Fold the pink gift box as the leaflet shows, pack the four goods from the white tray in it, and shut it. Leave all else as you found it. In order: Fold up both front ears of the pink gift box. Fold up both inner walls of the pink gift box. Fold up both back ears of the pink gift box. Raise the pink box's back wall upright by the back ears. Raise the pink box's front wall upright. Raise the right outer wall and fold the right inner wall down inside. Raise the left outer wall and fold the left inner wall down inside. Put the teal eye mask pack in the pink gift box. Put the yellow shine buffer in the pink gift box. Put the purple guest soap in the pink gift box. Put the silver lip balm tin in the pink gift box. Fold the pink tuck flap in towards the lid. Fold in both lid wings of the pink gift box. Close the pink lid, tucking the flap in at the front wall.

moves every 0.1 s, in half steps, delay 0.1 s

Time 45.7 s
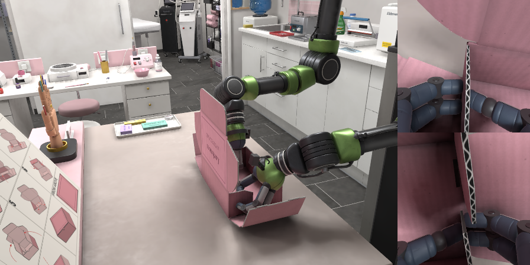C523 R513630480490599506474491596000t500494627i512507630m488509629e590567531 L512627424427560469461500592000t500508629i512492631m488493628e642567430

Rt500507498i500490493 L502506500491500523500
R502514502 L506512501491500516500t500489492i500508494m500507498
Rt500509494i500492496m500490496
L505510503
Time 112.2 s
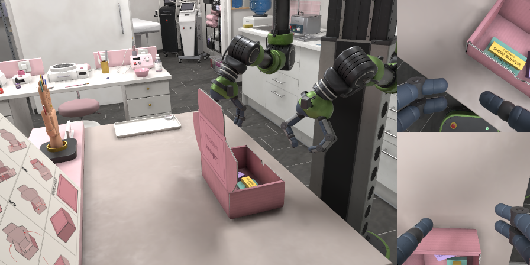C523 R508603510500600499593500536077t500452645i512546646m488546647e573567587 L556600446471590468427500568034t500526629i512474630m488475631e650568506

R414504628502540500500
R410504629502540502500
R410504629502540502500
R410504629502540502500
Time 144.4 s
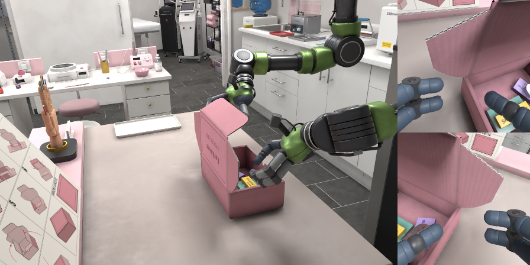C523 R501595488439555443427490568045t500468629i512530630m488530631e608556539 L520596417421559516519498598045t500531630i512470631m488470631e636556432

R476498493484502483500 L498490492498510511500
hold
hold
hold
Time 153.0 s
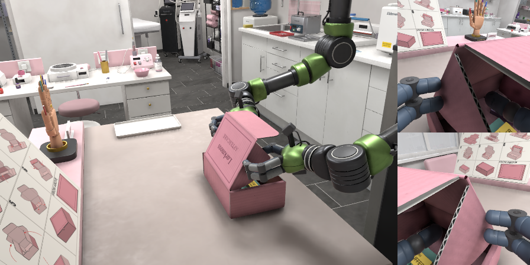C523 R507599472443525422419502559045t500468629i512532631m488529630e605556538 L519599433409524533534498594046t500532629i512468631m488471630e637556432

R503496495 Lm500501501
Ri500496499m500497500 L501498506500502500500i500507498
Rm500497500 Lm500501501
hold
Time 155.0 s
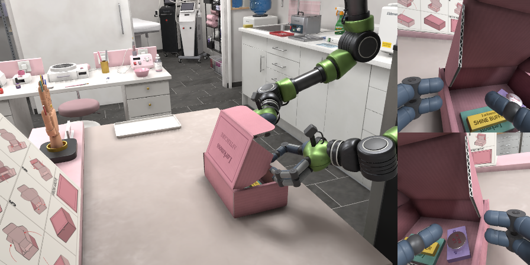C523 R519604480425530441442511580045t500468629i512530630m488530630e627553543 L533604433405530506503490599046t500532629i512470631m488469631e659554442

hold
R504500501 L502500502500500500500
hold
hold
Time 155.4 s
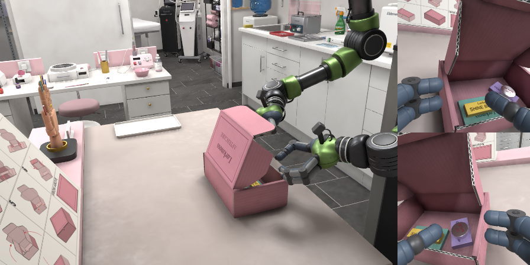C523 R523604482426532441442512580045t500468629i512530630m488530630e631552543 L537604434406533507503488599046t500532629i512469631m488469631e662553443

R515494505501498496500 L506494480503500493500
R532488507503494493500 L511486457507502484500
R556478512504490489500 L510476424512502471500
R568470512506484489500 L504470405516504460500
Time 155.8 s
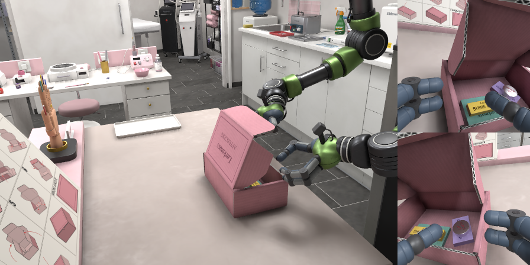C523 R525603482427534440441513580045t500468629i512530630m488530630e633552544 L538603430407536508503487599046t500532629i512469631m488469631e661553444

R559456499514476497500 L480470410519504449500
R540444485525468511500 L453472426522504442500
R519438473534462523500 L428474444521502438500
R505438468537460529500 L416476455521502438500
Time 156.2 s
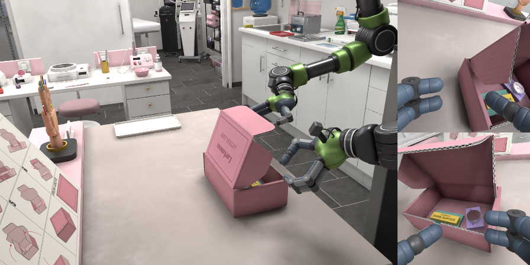C523 R535596482436540434431508572045t500468629i512530630m488530630e640549544 L536599416421559515500475597046t500532629i512469631m488469631e648555440

R500438465537460531500 L408482471517498437500
R500436465536460531500 L401490487510496436500
R501436467536460531500 L397496504504494434500
R499438466536460531500 L398502519500494436500
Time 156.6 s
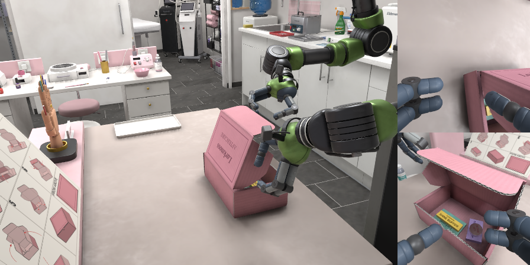C523 R536584475446546429416476548045t500468629i512530630m488530630e633551547 L518597409453585523486467593046t500532629i512469631m488469631e618553422

R487444460536462533500 L413508552494498446500
R476452454536462535500 L430518583489504457500
R460462447535464537500 L448524606485508469500
R448468442533464538500 L455526612484510473500
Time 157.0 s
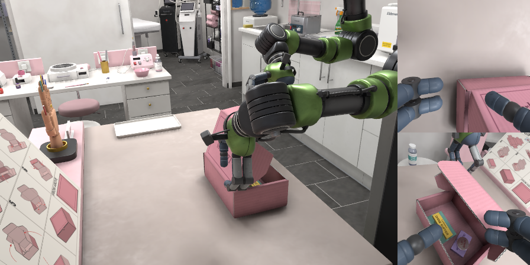C523 R533575468453552428416450519045t500468629i512530630m488530630e620555546 L503600419483597519477477595046t500532629i512469631m488469631e597545420

R441472437533464538500 L458528616482510475500
R441474437533466538500 L460526613485510477500
R450478448528472533500 L466522596487510480500
R463482461522478526500 L475516573491508486500
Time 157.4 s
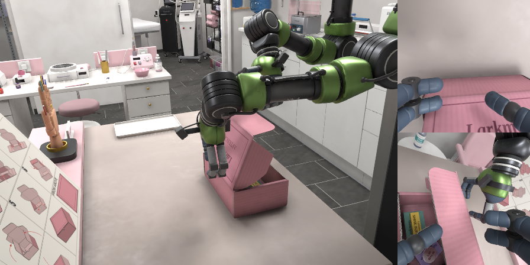C523 R523570457456555429429431490045t500468629i512530630m488530630e602556537 L495605439499600510480491598046t500532629i512469631m488469631e582537428

R481488478 L487508544
R494494489506494507500
L503500505500500500500
R504498499
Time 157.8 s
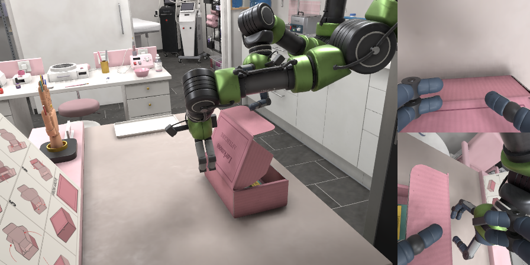C523 R518569453456557430436426480045t500468629i512530630m488530630e598556534 L493607446505600506483495598046t500532629i512469631m488469631e578533430

L502498500
hold
hold
hold
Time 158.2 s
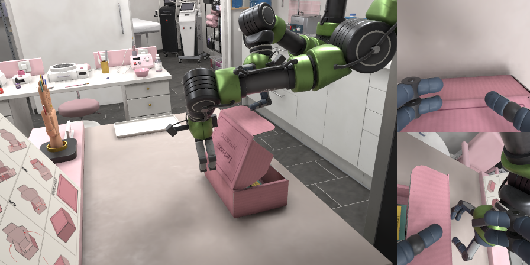C523 R519569453456557430436426479045t500468629i512530630m488530630e598556534 L493607446505600506483495598046t500532629i512469631m488469631e578533430

L504496499
hold
hold
hold
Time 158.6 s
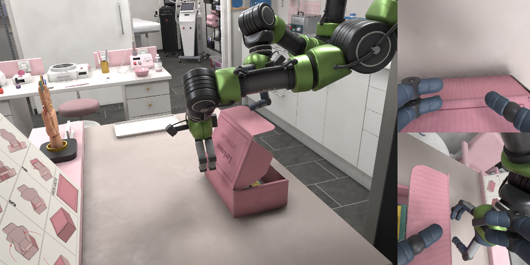C523 R519569453456557430436426479045t500468629i512530630m488530630e598556534 L493607446505600506483495598046t500532629i512469631m488469631e578533430

R502504502 L506524501
R500508502500500498500 L509550504
R502516502501500496500 L518566506498498500500
R502520502503500493500 L525562509
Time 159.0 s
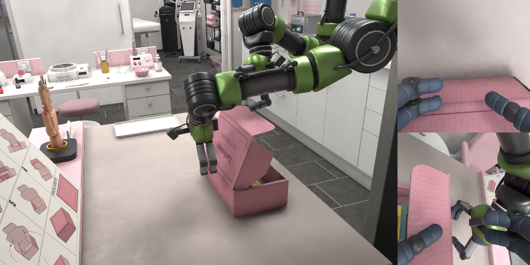C523 R519570453457557430436426479045t500468629i512530630m488530630e598556534 L494612447505600506483495598046t500532629i512469631m488469631e577532430

R505528503503500493500 L522542507
R507532505503500493500
R513532505 L506504501
R520532506501498496500
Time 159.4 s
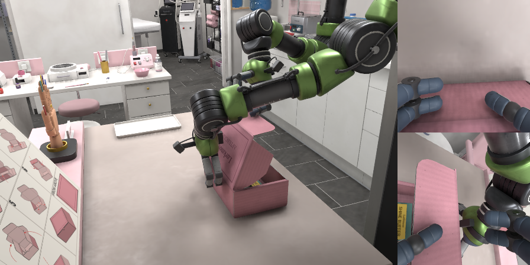C523 R519575453459560431433429478045t500468629i512530630m488530630e599556534 L496619448504600505482495598046t500532629i512469631m488469631e578533431

R524532507501498496500t500500501
R525532509501500496500
R524532507501500496500
R524532507501500496500t500498501
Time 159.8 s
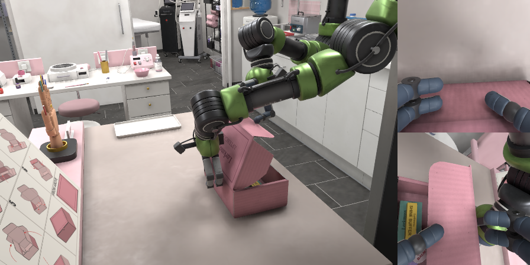C523 R523580455461561431431431478043t500470629i512530630m488530630e602556537 L497619448504600505482495598046t500532629i512469631m488469631e578533431

R524532507501500496500
R522530507501500496500
R518532506503500495500
R513536505504500491500
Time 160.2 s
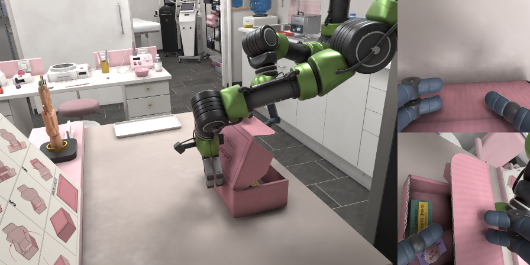C523 R527586456463563432429433477046t500468630i512530630m488532630e605556539 L497619448504600505482495598046t500532629i512469631m488469631e578533431

R509540502504500489500
R504540501504500489500t500500499
R500542500m500497501 L500498500
R498540498501500496500
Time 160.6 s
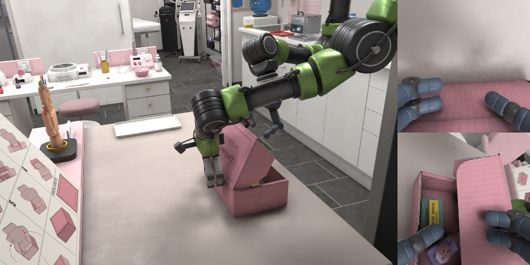C523 R528592456466566433426437476046t500468630i512530630m488531630e605556538 L497619448504600505482495598046t500532629i512469631m488469631e578533431

R496540499
R493538497
R493540497502500498500m500500501 Lm500501499
R493540497501500496500m500500501
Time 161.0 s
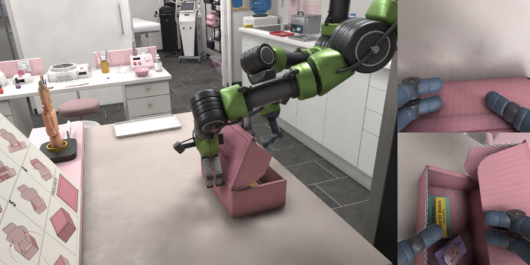C523 R527599456467567433425438476045t500468629i512530630m488530630e604556538 L496619447504600505482495598046t500532629i512469631m488469631e578533431

R498538498504500489500 Lt500499500
R506534501505500485500
R517524504507500476500
R525516509508500474500
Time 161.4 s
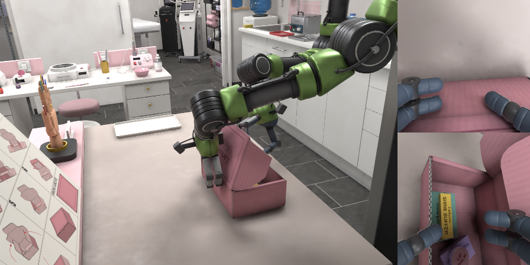C523 R527607456471570435421444474045t500468629i512530630m488530631e601556536 L496619447504600506482495598045t500531629i512469631m488469631e578533431

R527514510507500478500 Lm500501500
R526520508
R520530506m500501499 Lm500501500
R515534505
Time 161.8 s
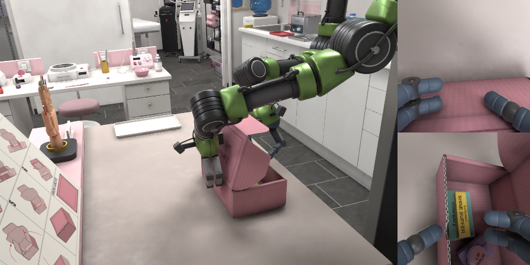C523 R532610458479575437415454473045t500468629i512530630m488530631e601556536 L496619447504600506482495598045t500531629i512469631m488469630e578533431

R509530502
R504522501
R504514501
hold
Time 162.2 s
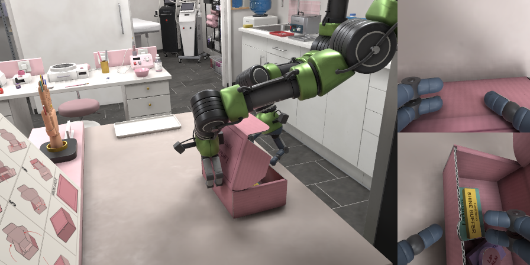C523 R533615458480575437415454472045t500468629i512530630m488531630e601556536 L496619448504600505482495598045t500531629i512469631m488470630e578533431

hold
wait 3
L504498501m500499500
R502498500
hold
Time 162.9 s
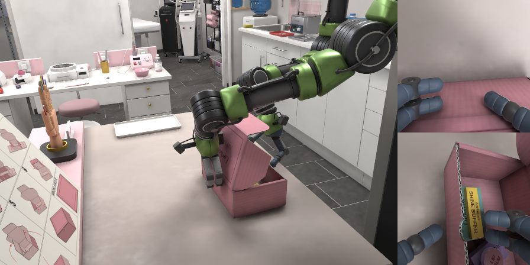C523 R533616458480575437415454472045t500468629i512530630m488531630e601556536 L496619448504600505482495598045t500531629i512469631m488470630e578533431

hold
R502480502 L495482497
R504460507500500502500 L487462495m500501500
R510438525496500511500 L484432493
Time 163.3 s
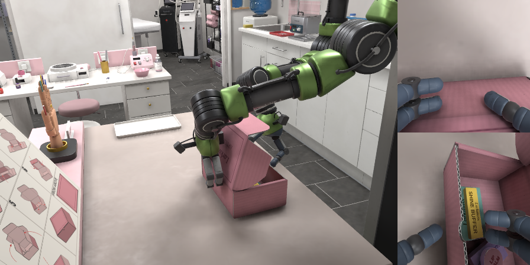C523 R533614458480575438415454472045t500468629i512530630m488531630e602556536 L496618447505600505482495598045t500531629i512469631m488469630e578533431

R517428548494500520500 L490412492500500502500
R523428567490500529500 L511410475502498508500
R527430578489500533500 L535422455501496514500
R531436583488500538500 L555440435502492520500
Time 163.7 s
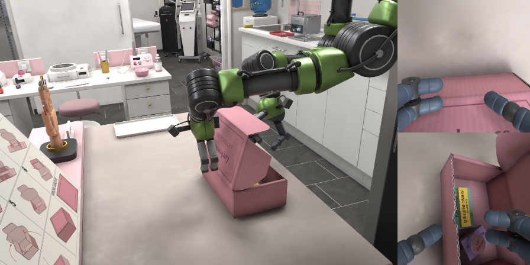C523 R535604465472571435420445474045t500468629i512530630m488531630e610556542 L494605446503600506482495598045t500531629i512469631m488470630e581536430

R528438580488500538500 L565456422503492522500
R523448569490500531500 L569466415503490524500
R518460551493500524500 L569468413503490524500
R511476530495500515500 L567470415503490524500
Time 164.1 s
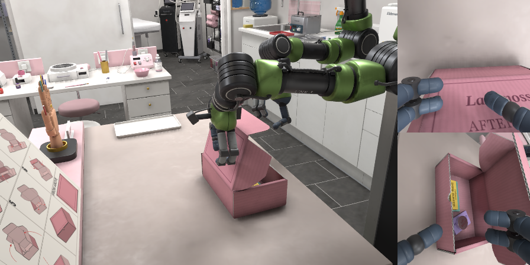C523 R539592479459559430434428478045t500468629i512530630m488531630e629552550 L504596433489599507478491597045t500531629i512469631m488470630e599546427

R505490513 L566470418503492524500
L557474432502492520500
L544480447502494516500
L526488472
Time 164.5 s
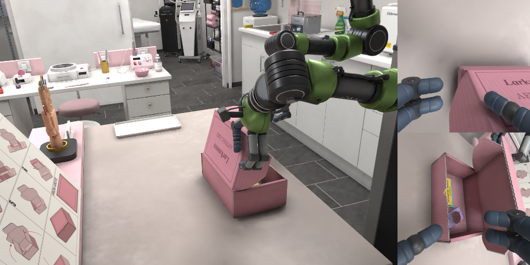C523 R540589483455554429439423480045t500468629i512530630m488531630e635550550 L516590417473596509474484595045t500531629i512469631m488470630e616553425

hold
hold
hold
hold
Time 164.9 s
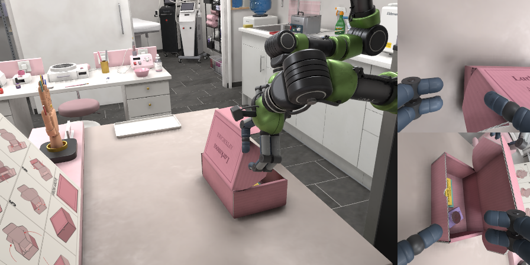C523 R540589483455554429439423480045t500468629i512530630m488531630e635550550 L518589415471595508474483595045t500531629i512469631m488470630e618553425

L502498500
R500500502498504498500
R497502503490512494500
R491506506483520489500
R486510509476530485500
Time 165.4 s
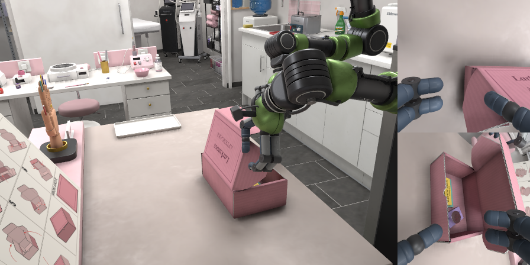C523 R540590483453553429437424485045t500468629i512530630m488531630e636550550 L518589415471595508474484595045t500531629i512469631m488470630e618553425

R482510512471534482500 L502500491501500504500
R482510512467538481500 L505504474502500510500
R482512512467538479500 L515512458505502521500
R482512510467540479500 L532520448505504534500
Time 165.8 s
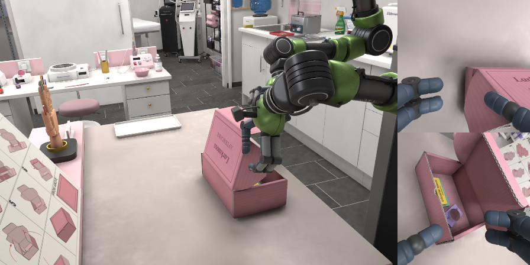C523 R537591485445547431429430508045t500468629i512530630m488531630e638550548 L518589413469595509474482595045t500531629i512469631m488470630e618553425

R482512510467540479500 L551528452506508544500
R482512510467540481500 L564532467505510552500
R482510512467538481500 L570532491500508555500
R482510512467538481500 L572530513491502553500
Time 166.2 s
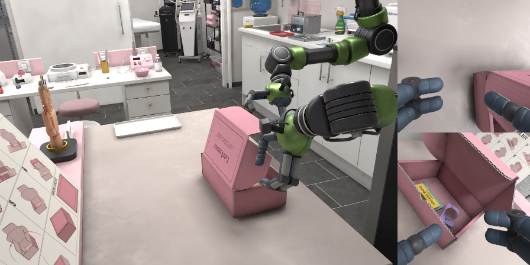C523 R532594487433541438427447543045t500468629i512530630m488531630e641549545 L526595404444581515485472595045t500531629i512469631m488470630e633556429

R475512510467538479500 L571526533481496551500
R464516504467538479500 L568526548474492549500
R450520497467538479500 L552524558469488546500
R439524491469540480500 L523522567466484540500
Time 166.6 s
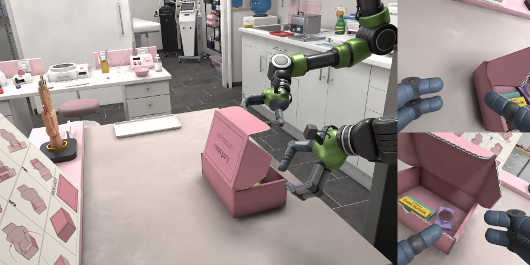C523 R527596488425538446435468568045t500468629i512530630m488531630e639549545 L538599410421561505491480598045t500531629i512469631m488470630e653555444

R431526486469540480500 L487518572463482535500
R429528483469538478500 L459514575461482527500
R429520483474532483500 L445506557467486519500
R433502482484518491500 L440494526
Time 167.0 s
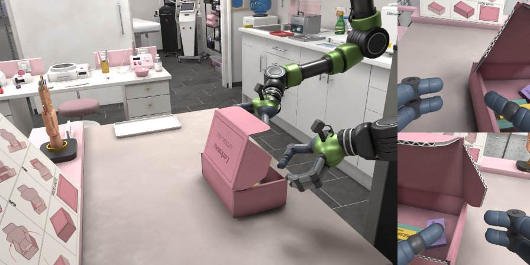C523 R514601486418539458451490586045t500468629i512530630m488531630e630552545 L535602422411543484483500598045t500531629i512469631m488470630e664552442

R442486480489506496500 L441482501498500509500
R451476474483496496500 L443474494512506510500
R461470470474490495500 L447470500523510513500
R469468464466484495500 L451468509532514515500
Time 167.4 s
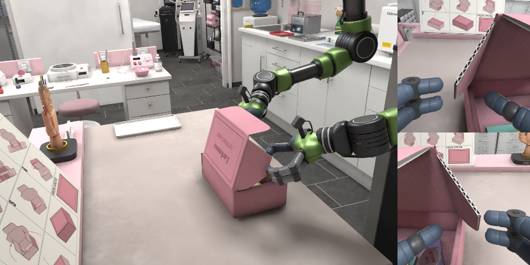C523 R504599482418538457454501589045t500468629i512530630m488531630e621555543 L524599423409537484482499598045t500531629i512469631m488470630e656554439

R477468462462488494500 L456468514534512517500
R483470461461496492500 L463470518534504517500
R491478467471504490500 L472478521529496512500
R501490475481508490500 L484490522521490503500
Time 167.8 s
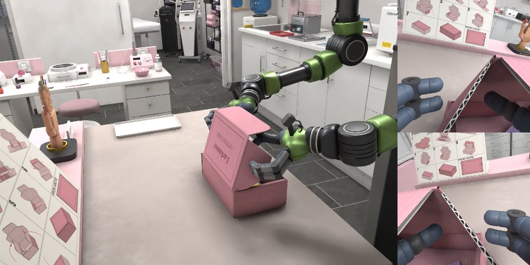C523 R499594475422530445450523583045t500468629i512530630m488531630e614556541 L516594426405530496488478597045t500531629i512469631m488470630e650555437

R508498482491508488500 L496498517513492495500
R508502488497504488500 L499502515508496492500t500501500
R506502490499500488500m500499500 L498502511508502490500
R504504491502496489500 L496504509506506490500
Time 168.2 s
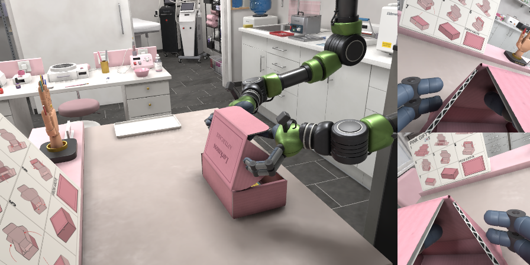C523 R500593472422533446455531584046t500468629i512530630m488532630e614556541 L515593429406533494484470594045t500531629i512469631m488469631e650555436

R502504491502494489500m500498500 L495504507504508491500
R502502491502492491500 L497502507505508493500
R502500491503492493500 L497500507503506493500
R502500491m500497500 L497500507501506496500
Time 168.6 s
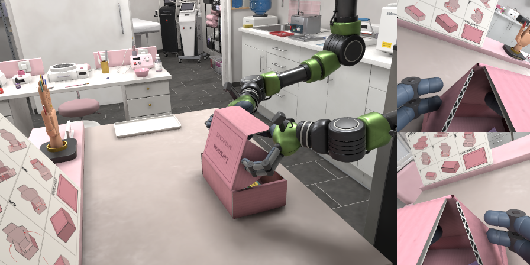C523 R500594470427538444454533583046t500468629i512530630m488532630e612556541 L514594430407538500486467594046t500532629i512469631m488469631e648556436

R504500491502494498500 L497500507
R505500493500494500500m500496500 L497500507500504500500
R503500493502492502500 L499498506498508500500m500503500
R503500495502490502500m500495500 L501498504498512498500
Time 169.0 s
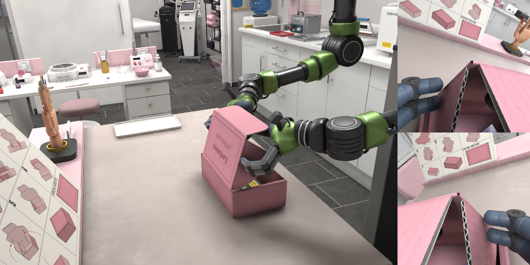C523 R500594469429540442452532581046t500468629i512530630m488533631e611556541 L513594431408539502488468594047t500532629i512469631m488467631e647556436

R503500497504484499500 L503500503495516497500
R506500501506476499500m500494499 L505500503495522495500m500505499
R506502501508470500500 L505500505493528495500m500506499
R506502501510468500500m500493499 L505500503492532493500
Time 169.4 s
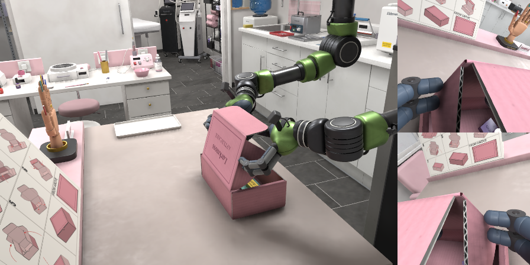C523 R501594469434541437444530577046t500468629i512530630m488533631e609556540 L514594431409541509496471595047t500532629i512469631m488467631e645556435

R508500500510472500500 L505500503495530495500m500507499
R506500501508476498500m500493499 L505500503495524495500
R506500499504484499500i500500501 L505500505497516497500m500507498
R506500499 Lm500508498
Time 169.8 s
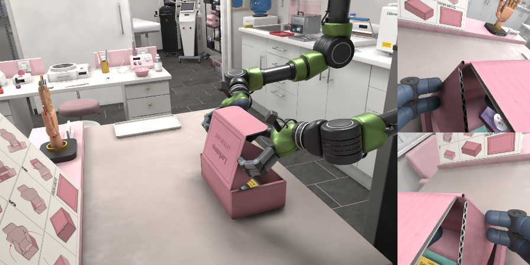C523 R502595469447546429431526568046t500468629i512531630m488532631e602556538 L514595432414545524513474596047t500532629i512468631m488467631e638556433

Rm500492498 Li500502499
R505500497500498500500 L501500506500502500500m500509498
Ri500499500 Li500502500
Rm500491498 Lm500509498
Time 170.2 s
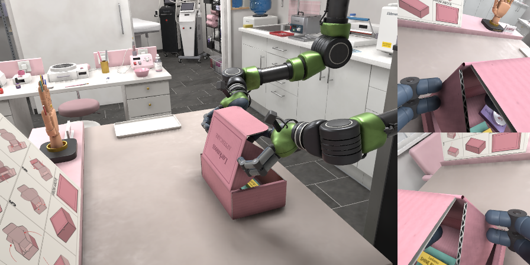C523 R502595469448546428430525566047t500468629i512531631m488532631e602556538 L515595432415546525515475596047t500532629i512469630m488467631e638556433

Li500502500
R505500493i500498500 L499498506m500510498
R506500490m500491497 L500498508
R507498486m500490497 L498498511
R509500486498498502500i500498499 L501500512498502502500i500503500m500511497
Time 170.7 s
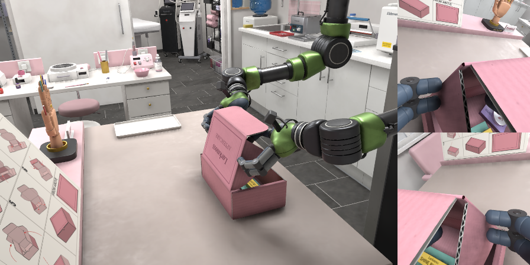C523 R502595469448546428430525567047t500468629i512532631m488533631e602556538 L515595432415546525514475596047t500532629i512468630m488467631e638556433

R512502489497498507500i500497499 L503502512497502507500
R515506493494498511500m500488497 L507504513496502511500m500512497
R517508494493498516500 L509508514496502517500i500505500
R520512496492498520500i500494499 L514512515495502522500m500513497
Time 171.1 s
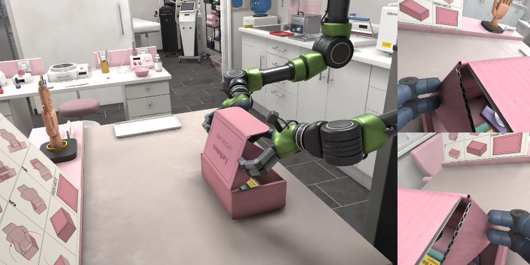C523 R503595468446542427428522566048t500468629i512534631m488532630e603556538 L515595432412542524516478596048t500532629i512467630m488467631e640556434

R522516497490498527500m500488497 L516516517492502528500i500506500
R522518499488498531500i500493499 L518518517490504531500
R524520499489496533500m500488498 L518522517488504531500i500507500m500513496
R522522499491494533500i500492499 L516524517488506531500m500513496
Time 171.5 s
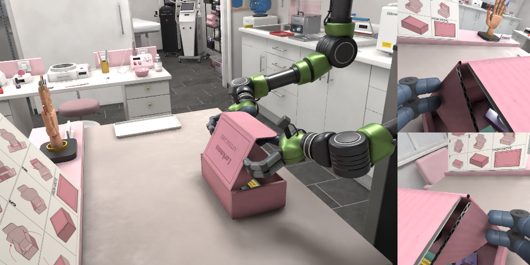C523 R506597469440530425426515565047t500468629i512533630m488530630e606556539 L518597433407529522519486597047t500532629i512467630m488468631e642556435

R520524500491494533500i500492500 L516524515487506532500m500514496
R520524500491494533500i500491500m500492499 L514526515487506532500i500508500
R518524498493494532500m500494500 L514524515487506532500
R518526498493494532500i500490500m500497500 L514526515486506530500i500508500
